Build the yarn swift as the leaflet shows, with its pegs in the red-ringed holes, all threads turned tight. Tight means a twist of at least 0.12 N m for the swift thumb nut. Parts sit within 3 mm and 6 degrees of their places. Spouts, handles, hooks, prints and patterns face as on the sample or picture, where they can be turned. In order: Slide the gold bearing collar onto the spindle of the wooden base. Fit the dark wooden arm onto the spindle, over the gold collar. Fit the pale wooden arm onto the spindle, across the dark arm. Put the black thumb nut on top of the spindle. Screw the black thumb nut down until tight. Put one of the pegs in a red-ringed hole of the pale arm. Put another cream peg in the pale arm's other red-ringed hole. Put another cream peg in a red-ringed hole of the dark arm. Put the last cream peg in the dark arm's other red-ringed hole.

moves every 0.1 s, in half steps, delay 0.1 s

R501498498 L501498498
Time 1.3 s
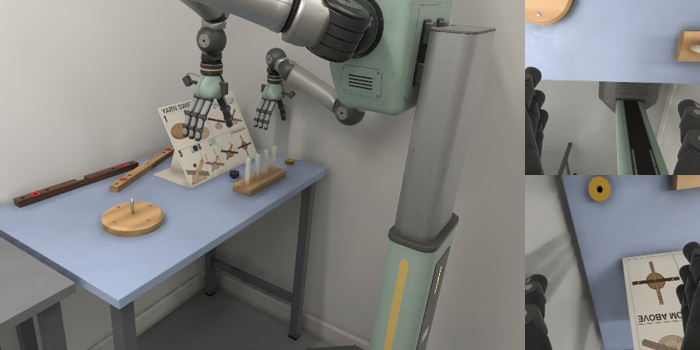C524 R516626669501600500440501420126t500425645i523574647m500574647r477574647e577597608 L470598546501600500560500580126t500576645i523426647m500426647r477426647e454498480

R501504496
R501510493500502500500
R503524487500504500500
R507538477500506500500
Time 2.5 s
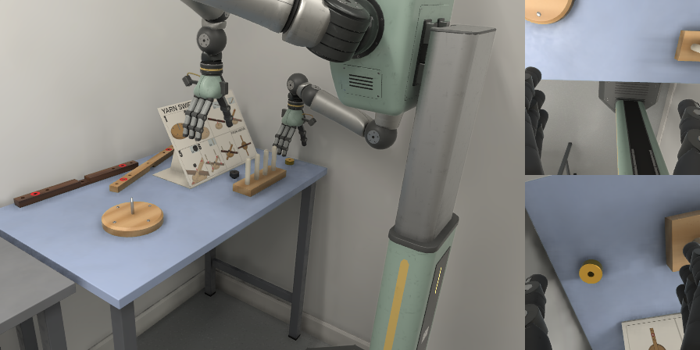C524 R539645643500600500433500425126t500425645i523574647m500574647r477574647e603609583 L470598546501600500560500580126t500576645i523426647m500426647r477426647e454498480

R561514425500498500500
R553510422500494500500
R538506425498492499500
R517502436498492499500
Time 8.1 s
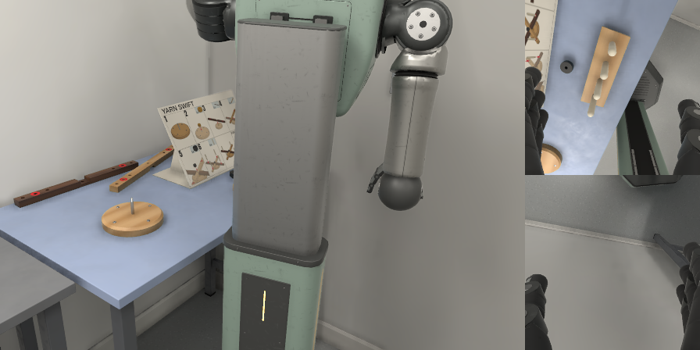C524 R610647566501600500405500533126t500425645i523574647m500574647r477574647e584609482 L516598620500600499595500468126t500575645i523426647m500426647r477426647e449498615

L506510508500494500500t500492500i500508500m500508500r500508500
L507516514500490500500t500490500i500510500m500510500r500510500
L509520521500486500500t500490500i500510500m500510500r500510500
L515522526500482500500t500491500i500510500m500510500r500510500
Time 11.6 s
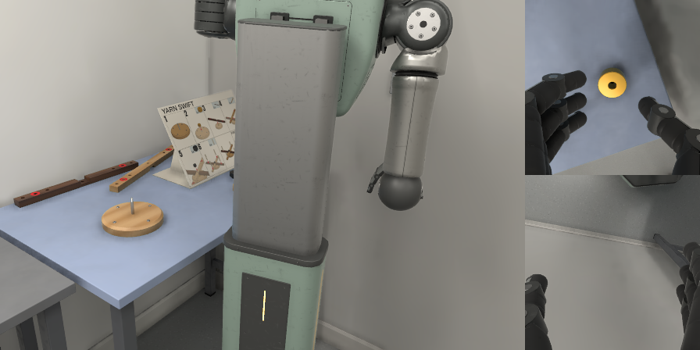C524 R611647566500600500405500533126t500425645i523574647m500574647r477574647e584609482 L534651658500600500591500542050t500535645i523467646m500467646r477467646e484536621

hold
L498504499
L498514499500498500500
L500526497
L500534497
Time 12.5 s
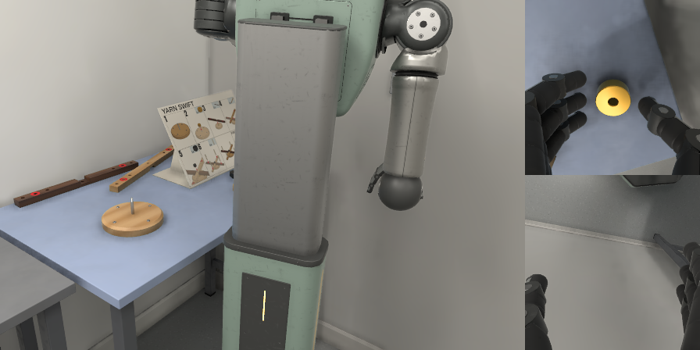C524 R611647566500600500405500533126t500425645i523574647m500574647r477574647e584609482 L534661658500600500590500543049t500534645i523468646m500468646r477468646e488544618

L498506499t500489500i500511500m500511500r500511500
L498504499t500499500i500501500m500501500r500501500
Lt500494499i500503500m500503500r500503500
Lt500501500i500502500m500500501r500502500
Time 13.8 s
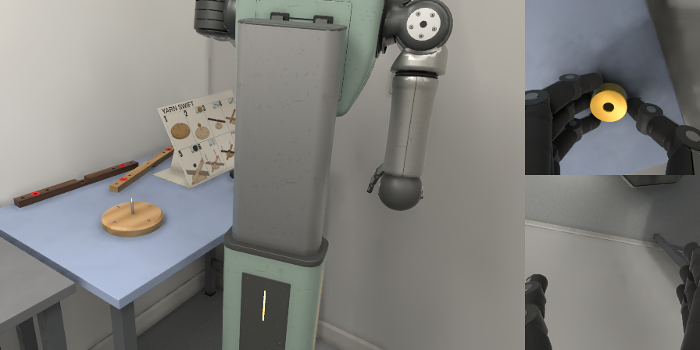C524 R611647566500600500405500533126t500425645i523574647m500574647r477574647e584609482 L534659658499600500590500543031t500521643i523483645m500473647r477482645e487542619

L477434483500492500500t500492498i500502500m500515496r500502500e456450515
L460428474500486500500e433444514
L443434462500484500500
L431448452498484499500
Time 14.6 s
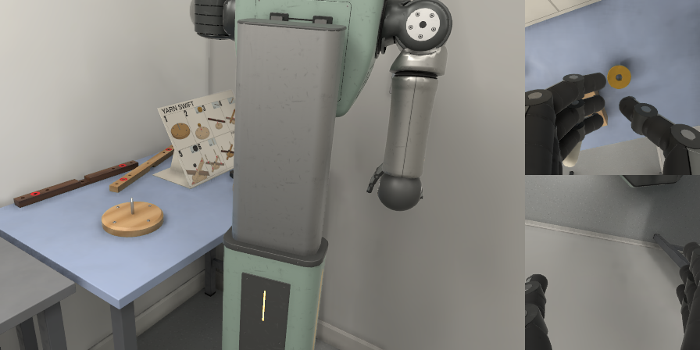C524 R610647566500600500405500533126t500425645i523574647m500574647r477574647e584609482 L513638644500600501581499559011t500515642i523485645m500486644r477485645e455527620

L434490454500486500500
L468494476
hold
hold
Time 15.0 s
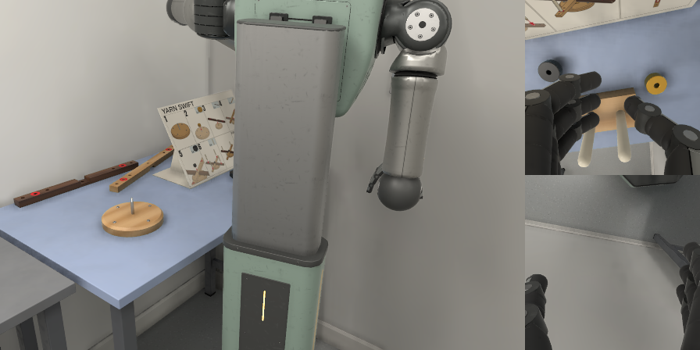C524 R610647566501600500405500533126t500425645i523574647m500574647r477574647e584609482 L500636635500600501575499566023t500521644i523480646m500480647r477480646e440525615

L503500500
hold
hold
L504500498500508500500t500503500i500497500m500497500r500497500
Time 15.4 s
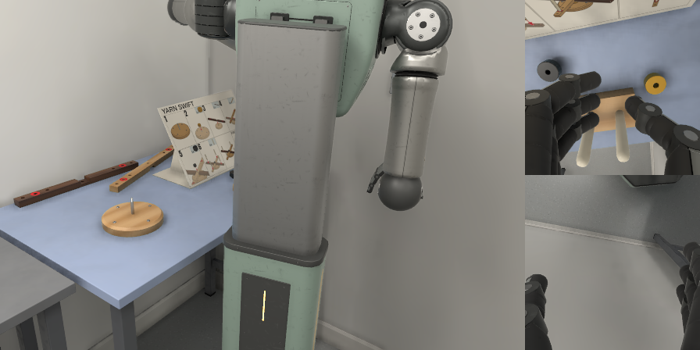C524 R611647566500600500405500533126t500425645i523574647m500574647r477574647e584609482 L500636635500600500575500566024t500522645i523480647m500480647r477480646e440525615

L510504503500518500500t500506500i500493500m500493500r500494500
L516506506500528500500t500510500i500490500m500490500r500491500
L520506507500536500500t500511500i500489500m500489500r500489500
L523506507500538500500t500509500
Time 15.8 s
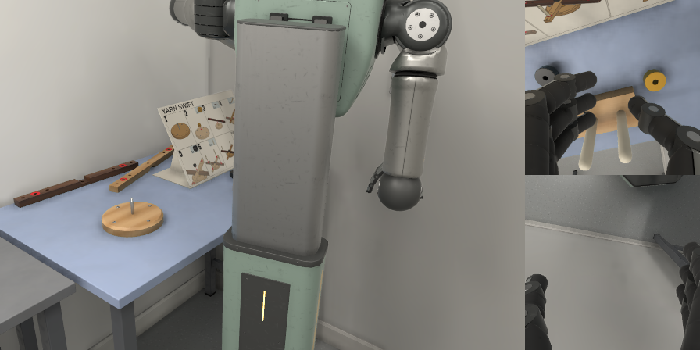C524 R610647566501600500405500533126t500425645i523574647m500574647r477574647e584609482 L502637636500600500583500556034t500526645i523475647m500475647r477475646e443526616

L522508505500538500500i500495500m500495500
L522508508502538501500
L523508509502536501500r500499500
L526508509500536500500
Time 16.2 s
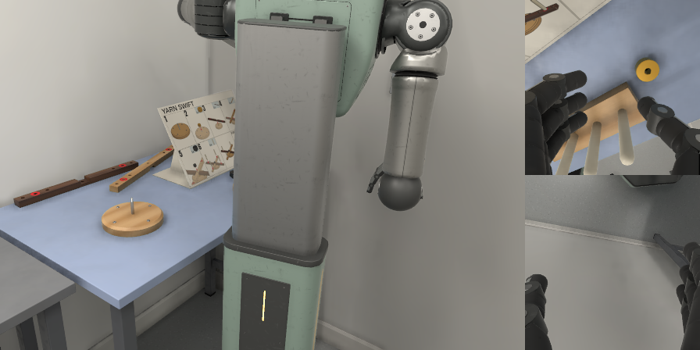C524 R610647566501600500405500533126t500425645i523574647m500574647r477574647e584609482 L508639638500600501596500527050t500535645i523467647m500467647r477467647e450526619

L525510508500538500500
L523512509500538500500
L525514508500538500500
L525516508500536500500
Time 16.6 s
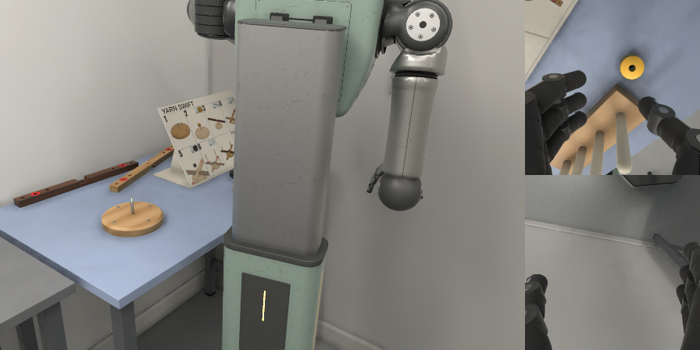C524 R610647566501600500405500533126t500425645i523574647m500574647r477574647e584609482 L512642641500600500600500502050t500535645i523467647m500467647r477467647e456526620

L523520509500536500500e542502506
L519524508500534500500
L516526506501532498500
L510526501501520498500
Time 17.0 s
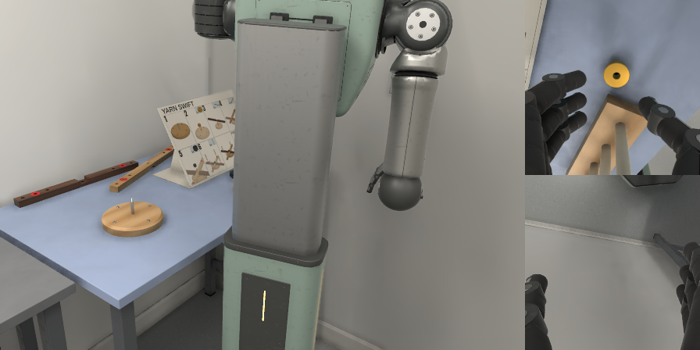C524 R611647566501600500405500533126t500425645i523574647m500574647r477574647e584609482 L517646643500600500597500475050t500535645i523467647m500467647r477467647e464527621

L501520498
hold
L498502499500500500500
hold
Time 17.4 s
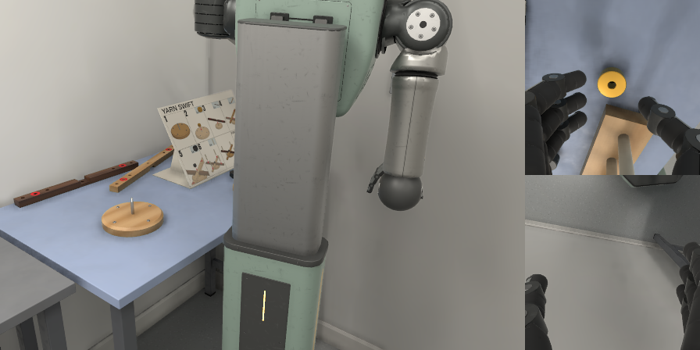C524 R610647566501600500405500533126t500425645i523574647m500574647r477574647e584609482 L518651643500600500594500466050t500535645i523467647m500467647r477467647e466530621

hold
L500504497
L500514497
L500526497
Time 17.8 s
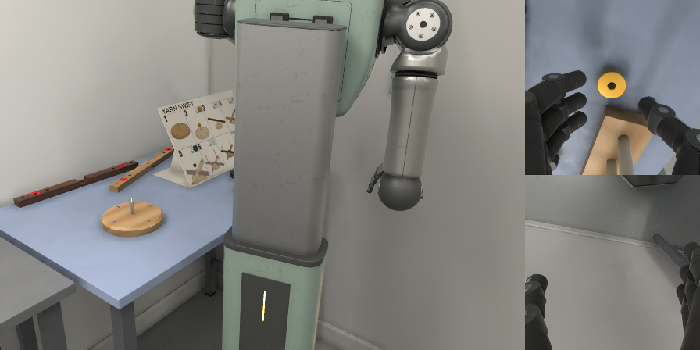C524 R611647566500600500405500533126t500425645i523574647m500574647r477574647e584609482 L518652643500600500594500466050t500535645i523467647m500467647r477467647e466531621

L498532499502500501500
L498534499
L501528498t500499500i500502500m500502500r500502500
L500520497t500495500i500505500m500505500r500505500
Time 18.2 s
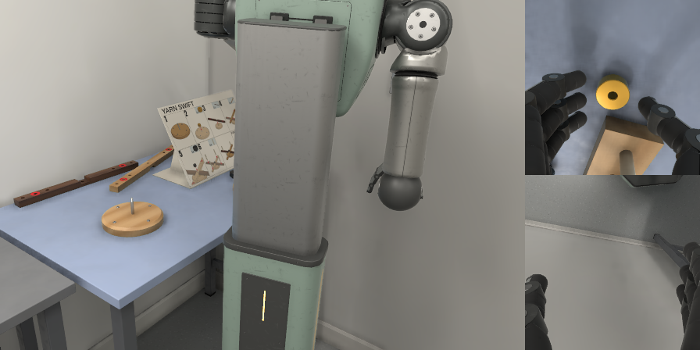C524 R610647566500600500405500533126t500425645i523574647m500574647r477574647e584609482 L518659644500600500594500466050t500535645i523467647m500467647r477467647e469536621

L498512499t500492500i500509500m500509500r500508500
L498506499t500489500i500511500m500511500r500511500
L500504497t500498500i500501500m500501500r500501500
L500502497t500494499i500503499m500503499r500503499
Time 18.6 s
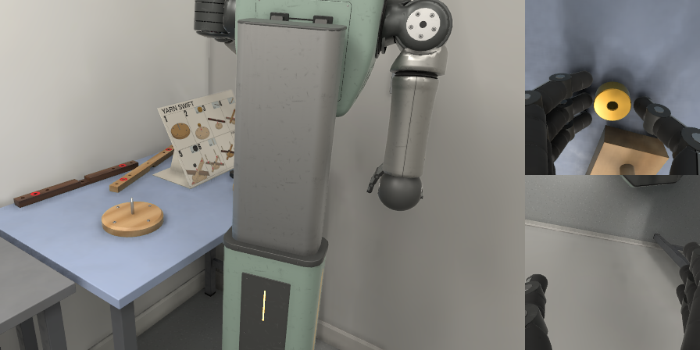C524 R610647566500600500405500533126t500425645i523574647m500574647r477574647e584609482 L518662644500600500594500466037t500529645i523474647m500474647r477474647e470537621

Lt500490498i500505499m500505499r500505499
Lt500487496i500507498m500507498r500507498
Lt500489497
Lt500490497i500504499m500510498r500505499
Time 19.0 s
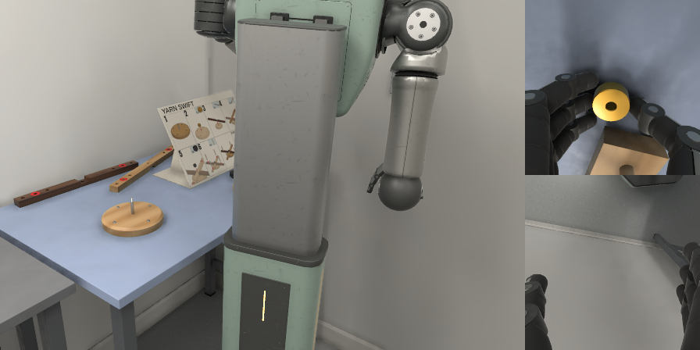C524 R611647566500600500405500533126t500425645i523574647m500574647r477574647e584609482 L519662644500600500594500466031t500523644i523480645m500475646r477480645e470537621

Li500503500
Lm500511498
L498490499
L497478497500498500500
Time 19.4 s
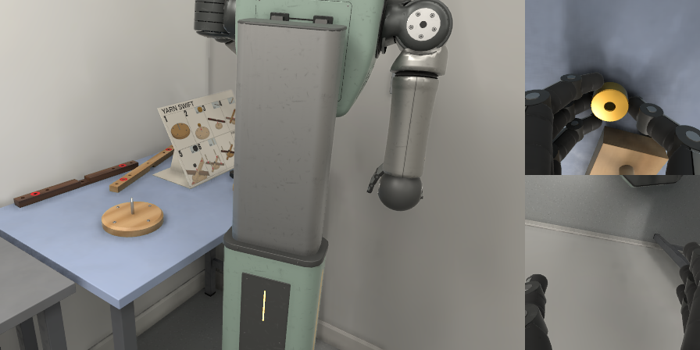C524 R611647566500600500405500533126t500425645i523574647m500574647r477574647e584609482 L519662643500600500594501466030t500522644i523483645m500474646r477484644e470537621

L495460496500492500500t500491497i500501500m500513497r500501500
L489446491500486500500e466478500
L477436481500476500500e441478495
L461436469500468500500e433478493
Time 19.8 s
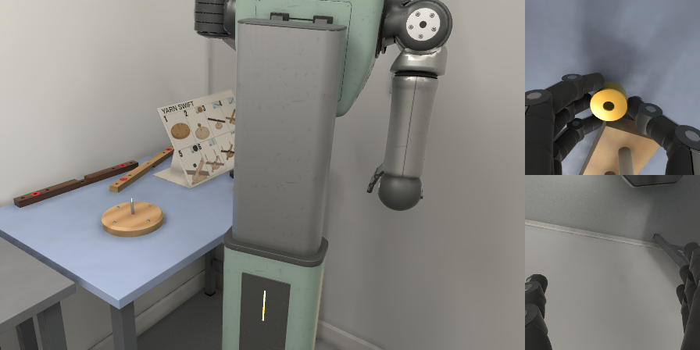C524 R611647566500600500405500533126t500425645i523574647m500574647r477574647e584609482 L517653642499600500596501473030t500522644i523484645m500474647r477484644e462532621

L450442463500464500500
L443456459498464499500
L438464455498464499500
L436470451500462500500
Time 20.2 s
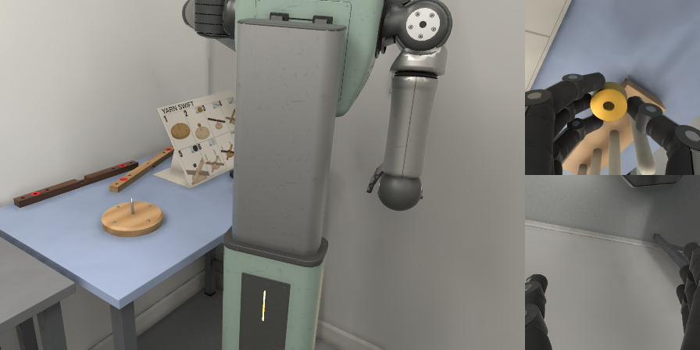C524 R610647566500600500405500533126t500425645i523574647m500574647r477574647e584609482 L507643636500600500600500497030t500522644i523484645m500474647r477485644e449529618

L432476450500462500500t500491498i500501500m500514497
L432478450500464500500
L429480448499464502500
L429482448499464502500i500501500m500515496r500501500
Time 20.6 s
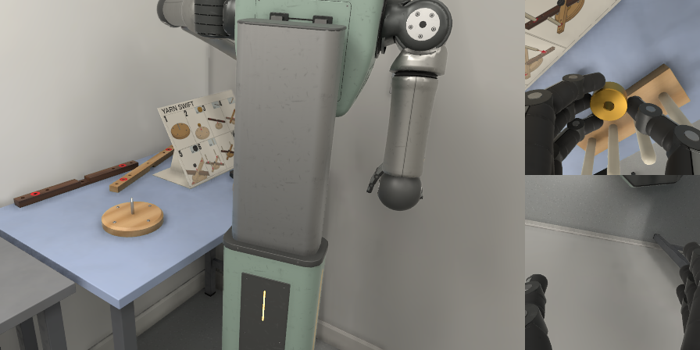C524 R610647566500600500405500533126t500425645i523574647m500574647r477574647e584609482 L492637625500600501597500525030t500521644i523484645m500473647r477485644e431527611

L425486447500464500500t500490497i500502500m500516496
L426488445500464500500
L426488445500464500500
L425488447500464500500t500491497m500513496
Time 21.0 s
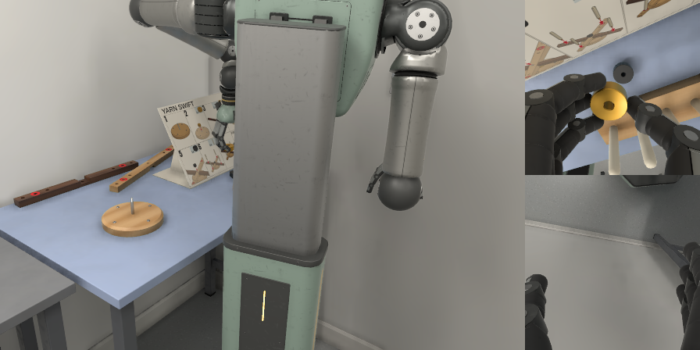C524 R610647566500600500405500533126t500425645i523574647m500574647r477574647e584609482 L476634614500600501586500551030t500522644i523485645m500474647r477485644e414526598

L422490444499462502500t500492498i500500499m500513497r500500501
L423490445499464502500t500493498i500499500m500512497r500499501
L422492444500464500500
L423492445500464500500t500494498
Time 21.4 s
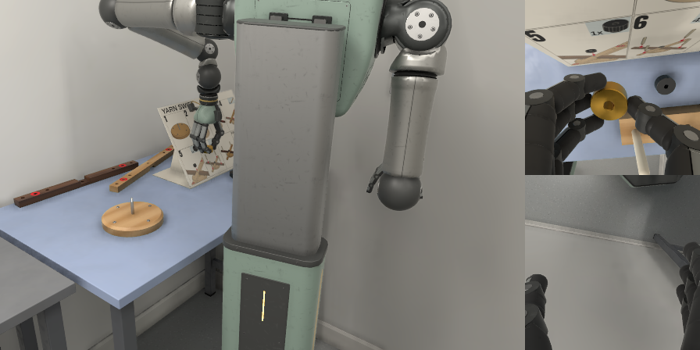C524 R610647566500600500405500533126t500425645i523574647m500574647r477574647e584609482 L457632601500600500566500575030t500522645i523485645m500474648r477485645e395527572

L420492446500464500500i500499500m500511497r500499500e457506377
L419494447500464500500e464508370
L419496447500462500500t500495499m500512497e477508370
L416494447499464502500m500513496e488506375
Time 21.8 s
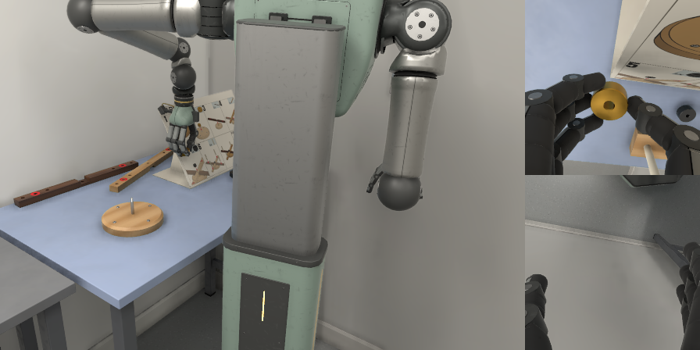C524 R610647566501600500405500533126t500425645i523574647m500574647r477574647e584609482 L439631589500600500543500590031t500522645i523484645m500474648r477484645e388528544

L413496448500464500500t500493498m500514496
L415498452500466500500
L421498460500472500500r500501500
L434498470499480502500m500512497e509496434
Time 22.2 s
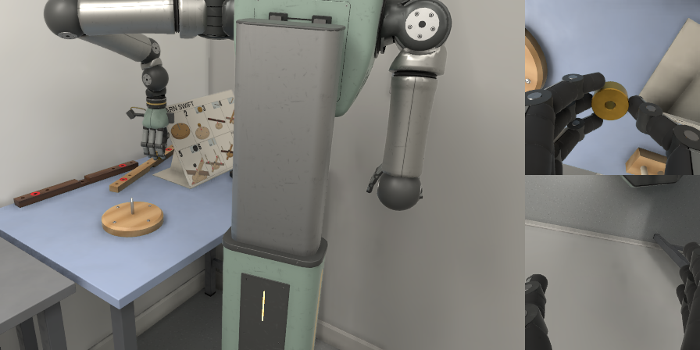C524 R610647566501600500405500533126t500425645i523574647m500574647r477574647e584609482 L420631579500600500518500598030t500523645i523484645m500475647r477484645e389527519

L455498482500488503500
L474500491
L488500495
Lt500493498m500511497r500499500
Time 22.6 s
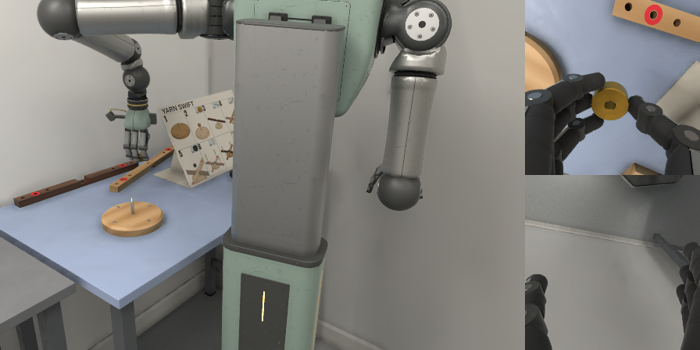C524 R610647566501600500405500533126t500425645i523574647m500574647r477574647e584609482 L411631575499600500510500600031t500523645i523484645m500474647r477485645e390527513

L501496498500500500500t500494498
hold
Lm500512497
hold
Lt500492498m500513497r500501500
L504498498i500501500
L506498500
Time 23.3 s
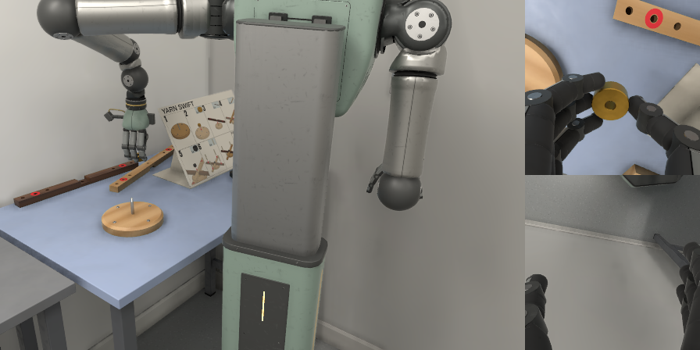C524 R610647566501600500405500533126t500425645i523574647m500574647r477574647e584609482 L411631575500600500510500600031t500523645i523484645m500475647r477484645e390527513

Lm500512497
Lt500493498i500499500m500511497r500499500
Lt500494498m500510497
Lt500496499i500498501r500498501
Lm500509498 B502496500
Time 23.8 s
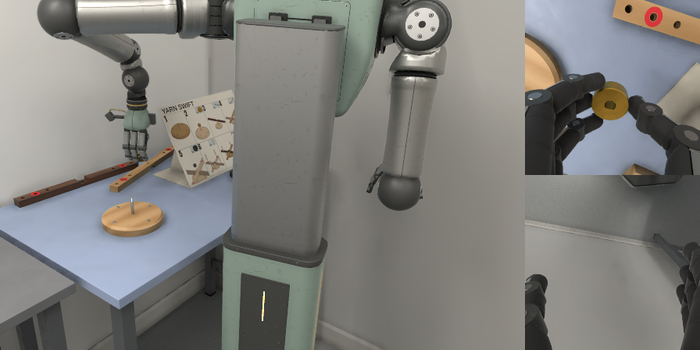C524 R610647566501600500405500533126t500425645i523574647m500574647r477574647e584609482 L411631575500600500510500599031t500523645i523484645m500475648r477484645e390527514

Lt500495498m500511497r500499500 B507485498
Lt500494498 B513470497
Lm500510498 B517460496
Lt500493498i500501500m500511497 B518456496
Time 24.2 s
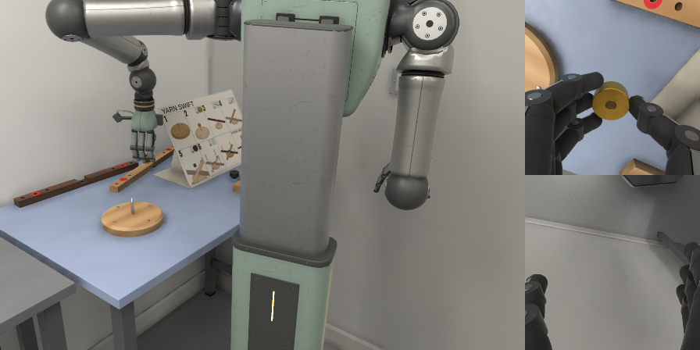C524 R622647566501600500406501533126t500425645i523574647m500574647r477574647e596609483 L423632577500600500511500599031t500524645i523483646m500475647r477483645e402527516

Lt500492498m500512497r500501500 B516462496
B511475497
B504490499
Lm500511497
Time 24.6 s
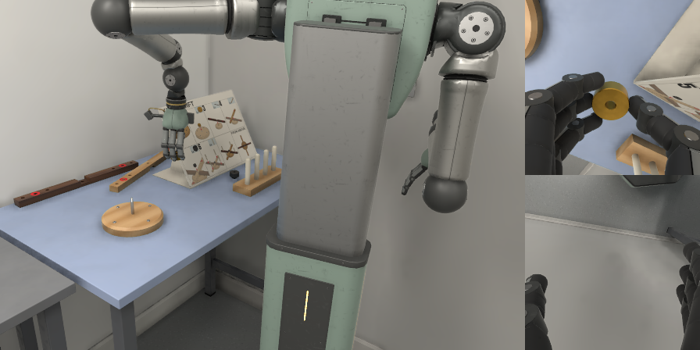C524 R638648567500600500406500534126t500425645i523574647m500574647r477574647e609609483 L440630579499600500512500599031t500523645i523483646m500475648r477484645e415527518

Lt500494498m500510497
Lr500499500
L510494501500500500500t500495499i500499500m500509498
hold
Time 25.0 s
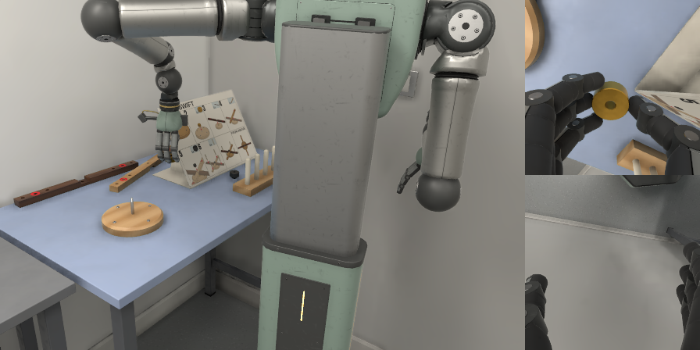C524 R635647566501600500406501534126t500425645i523574647m500574647r477574647e608609483 L436631579500600500511500599031t500523645i523483646m500475648r477483645e414527517

hold
Lm500510497
hold
hold
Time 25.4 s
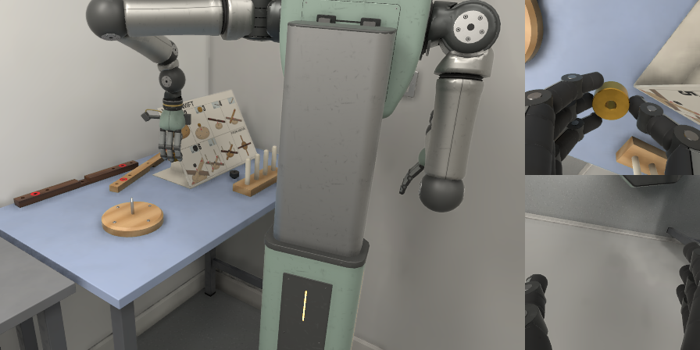C524 R636647566501600500406500534126t500425645i523574647m500574647r477574647e608609483 L437631579500600500511500599031t500524645i523483646m500475647r477483646e414527518

L498498490500496500500
L495498478500490500500
L487500460500480500500
L477502444500472500500
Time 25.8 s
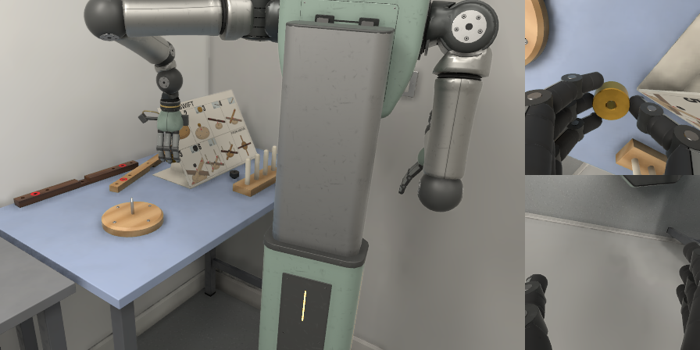C524 R636647567501600500406500534126t500425645i523574647m500574647r477574647e608609483 L435632575500600500503500600031t500524646i523483646m500475647r477483645e415526513

L470502433500466500500e519474437
L468502426502464501500e522452443
L465500421502464501500e523428454
L464500419500464500500e523422467
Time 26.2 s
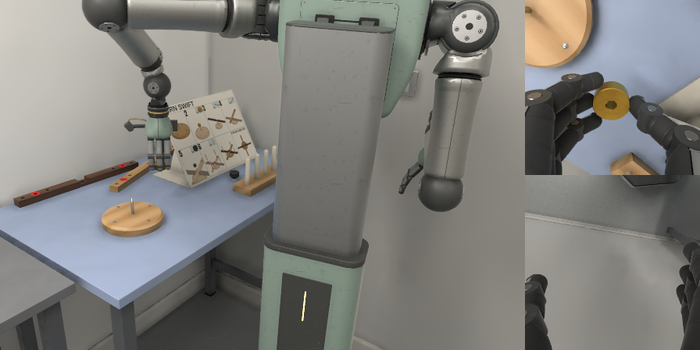C524 R636647566501600500406500534126t500425645i523574647m500574647r477574647e608609483 L428632559500600500477500597031t500524646i523483646m500475647r477483646e420516500

L462504415500464500500e522422480
L463506416500464500500e518426494
L462508418500464500500e513436506
L464514422500464500500e507452514
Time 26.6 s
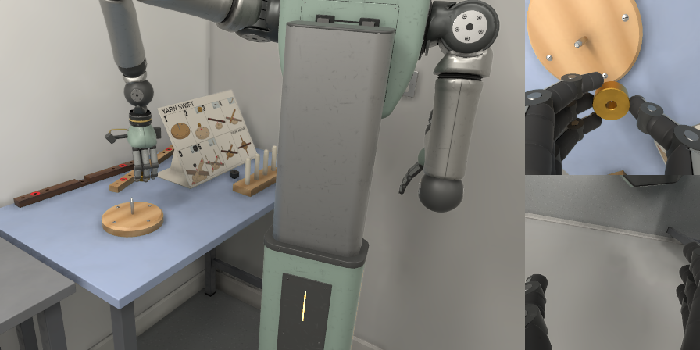C524 R636647566501600500406500534126t500425645i523574647m500574647r477574647e608609483 L420634541500600500451500587031t500524646i523483646m500475647r477483646e424500499

L474520438500470500500e499476520
L484526457500476500500e493494518
L494524482502488501500e490506518
L500516494502496501500e489506522
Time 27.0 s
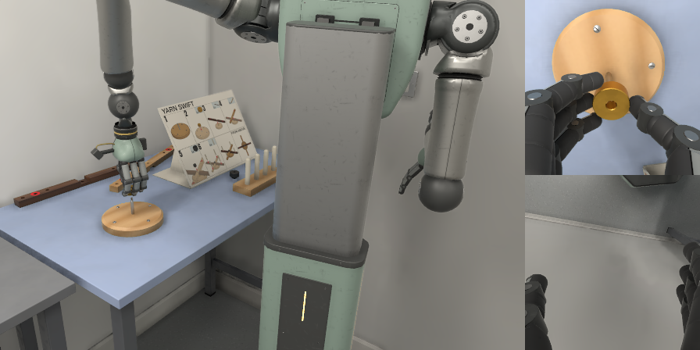C524 R636647566501600500406500534126t500425645i523574647m500574647r477574647e608609483 L415640531500600500436500577031t500524646i523483646m500475647r477483646e423498503

L503508500e493504515
Le499504502
hold
L501496498
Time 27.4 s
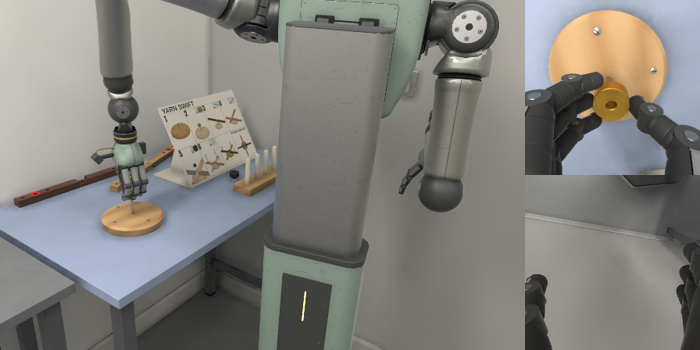C524 R636647566501600500406500534126t500425645i523574647m500574647r477574647e608609483 L415641531500600501436500577031t500524646i523483646m500475647r477483646e422498504

hold
L504492498e499492510
L507488498e499486517
L507488498e499484517
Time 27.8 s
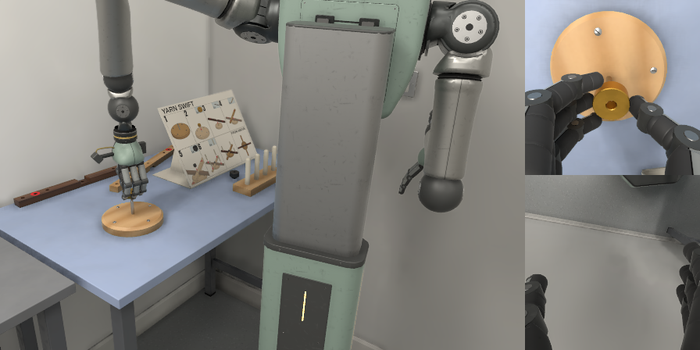C524 R636647566501600500406500534126t500425645i523574647m500574647r477574647e608609483 L415640531500600500436500577031t500524646i523483646m500475647r477483646e422498505

L507490498e499488517
L507496498e497492516
L504500498e494496519
hold
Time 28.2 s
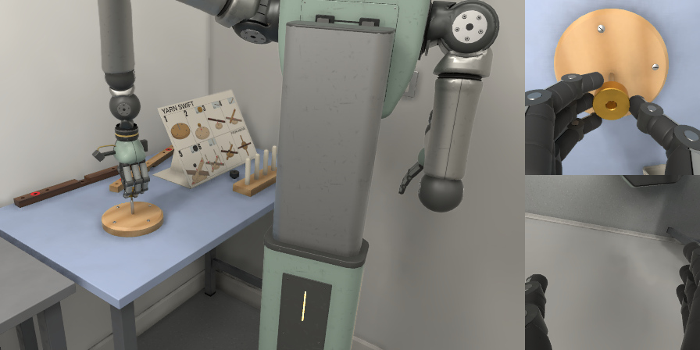C524 R636647566501600500406500534126t500425645i523574647m500574647r477574647e608609483 L416639531500600501436500577031t500524646i523483646m500475647r477483646e422495508

hold
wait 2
L501500498
L501504498e494502516
L501506498e492502525
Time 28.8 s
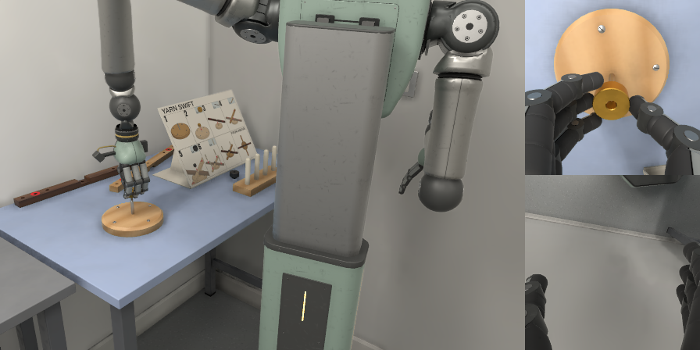C524 R636647566501600500406500534126t500425645i523574647m500574647r477574647e608609483 L416640531500600501436500577031t500524646i523483646m500475647r477483646e421495510

L501508498e492504525
L503508500
L501508498
L501508498
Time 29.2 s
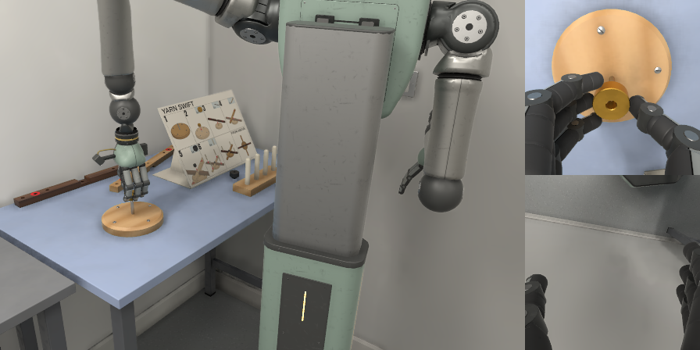C524 R636647566501600500406500534126t500425645i523574647m500574647r477574647e608609483 L416642531500600500436500577031t500524646i523483646m500475647r477483646e419496515

L501508498
L503508500
L502508501
L502510501
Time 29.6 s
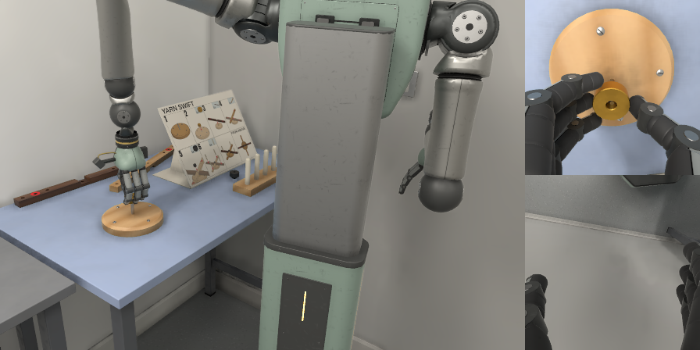C524 R636647566501600500406500534126t500425645i523574647m500574647r477574647e608609483 L416645530500600501436500577031t500524646i523483646m500475647r477483646e419498515

L501510498
L503508497
L501508498
L501508498
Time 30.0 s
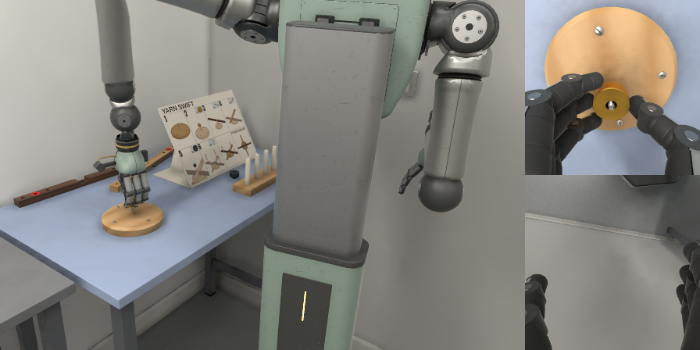C524 R636647566501600500406500534126t500425645i523574647m500574647r477574647e608609483 L416647531500600501436500577031t500524646i523483646m500475647r477483646e418500516

L501508498
L501508498
L501510498
L501510498
